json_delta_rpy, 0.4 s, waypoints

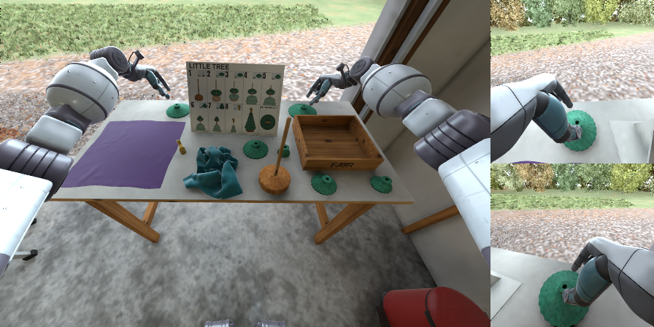R 1031 -341 85, 1 51 -86, 100 -2 1, 30, tips 21 23 153, 22 93 155, 8 55 93. L 1017 386 129, 10 -46 -88, -97 -22 1, 30, tips 21 -23 153, 22 -93 155, 8 -54 93. Base. Head 0 52. Camera 218 0 564, 62 0 -78, 0 -100 0

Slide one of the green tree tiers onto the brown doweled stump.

{"right": {"position": {"x": -0.2, "y": 0.0, "z": 0.2}, "rotation": {"roll": 0.1, "pitch": 0.0, "yaw": 0.0}, "grip": 0.26, "thumb": {"thumb_x": 0.1, "thumb_y": -0.4, "thumb_z": 0.0}, "index": {"index_x": -0.1, "index_y": 0.3, "index_z": 0.0}, "middle": {"middle_x": 0.0, "middle_y": 0.0, "middle_z": 0.1}}, "left": {"position": {"x": 21.7, "y": 15.0, "z": -49.5}, "rotation": {"roll": -1.1, "pitch": -0.7, "yaw": 1.4}, "grip": 0.26, "thumb": {"thumb_x": 0.2, "thumb_y": -0.2, "thumb_z": 0.5}, "index": {"index_x": -0.2, "index_y": -0.2, "index_z": 0.0}, "middle": {"middle_x": -0.1, "middle_y": 0.2, "middle_z": -0.1}}}
